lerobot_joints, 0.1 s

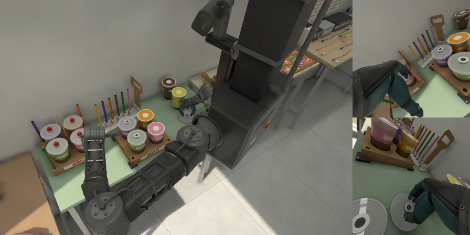R joints 36 69 -81 121 24 -34 42, 385 -210 31, -1 0 -100, 82 57 0, 34, tips 15 23 124, 23 73 125, 6 72 125, -10 40 65. L joints 87 93 -101 125 70 -42 19, 451 364 223, 0 0 -100, -94 34 0, 89, tips 14 5 124, 24 -98 126, 6 -99 125, -10 -40 66. Torso joints 449. Base. Camera -206 662 1151, 41 -53 -74, -75 -66 6
{"right_j1.pos": 36.5, "right_j2.pos": 68.8, "right_j3.pos": -81.4, "right_j4.pos": 120.9, "right_j5.pos": 24.3, "right_j6.pos": -34.3, "right_j7.pos": 42.3, "right_grip.pos": 36, "right_thumb_x.pos": 15.2, "right_thumb_y.pos": 23.1, "right_thumb_z.pos": 123.5, "right_index_x.pos": 23.4, "right_index_y.pos": 72.7, "right_index_z.pos": 124.6, "right_middle_x.pos": 5.9, "right_middle_y.pos": 72.5, "right_middle_z.pos": 124.7, "right_ring_x.pos": -9.8, "right_ring_y.pos": 40.4, "right_ring_z.pos": 65.5, "left_j1.pos": 86.8, "left_j2.pos": 92.9, "left_j3.pos": -101.5, "left_j4.pos": 125.0, "left_j5.pos": 69.6, "left_j6.pos": -42.4, "left_j7.pos": 19.5, "left_grip.pos": 93, "left_thumb_x.pos": 14.5, "left_thumb_y.pos": 5.2, "left_thumb_z.pos": 124.3, "left_index_x.pos": 23.9, "left_index_y.pos": -98.4, "left_index_z.pos": 125.7, "left_middle_x.pos": 6.1, "left_middle_y.pos": -98.9, "left_middle_z.pos": 125.3, "left_ring_x.pos": -9.9, "left_ring_y.pos": -40.0, "left_ring_z.pos": 65.9, "t1.pos": 449.0, "forward.pos": 0.0, "left.pos": 0.0, "turn_left.pos": 0.0}

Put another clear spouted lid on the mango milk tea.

{"right_j1.pos": 35.8, "right_j2.pos": 68.3, "right_j3.pos": -81.3, "right_j4.pos": 120.2, "right_j5.pos": 23.3, "right_j6.pos": -33.8, "right_j7.pos": 42.7, "right_grip.pos": 17, "right_thumb_x.pos": 15.2, "right_thumb_y.pos": 32.1, "right_thumb_z.pos": 124.5, "right_index_x.pos": 23.4, "right_index_y.pos": 63.2, "right_index_z.pos": 125.0, "right_middle_x.pos": 5.9, "right_middle_y.pos": 61.5, "right_middle_z.pos": 125.7, "right_ring_x.pos": -9.8, "right_ring_y.pos": 40.4, "right_ring_z.pos": 66.5, "left_j1.pos": 86.8, "left_j2.pos": 92.9, "left_j3.pos": -101.5, "left_j4.pos": 125.0, "left_j5.pos": 69.6, "left_j6.pos": -42.4, "left_j7.pos": 19.4, "left_grip.pos": 92, "left_thumb_x.pos": 14.6, "left_thumb_y.pos": 5.5, "left_thumb_z.pos": 124.2, "left_index_x.pos": 23.9, "left_index_y.pos": -98.4, "left_index_z.pos": 125.6, "left_middle_x.pos": 6.1, "left_middle_y.pos": -98.9, "left_middle_z.pos": 125.2, "left_ring_x.pos": -9.9, "left_ring_y.pos": -40.5, "left_ring_z.pos": 65.4, "t1.pos": 449.1, "forward.pos": 0.0, "left.pos": -0.1, "turn_left.pos": 0.0}
